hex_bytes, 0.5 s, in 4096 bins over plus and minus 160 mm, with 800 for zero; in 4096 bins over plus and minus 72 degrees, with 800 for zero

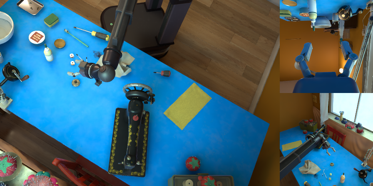R -155 1070 551, -79 51 35, -41 1 -91, 57. Camera 1250, 13 92 38, 99 -14 0

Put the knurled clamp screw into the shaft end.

9A07FD8F78008008002DF
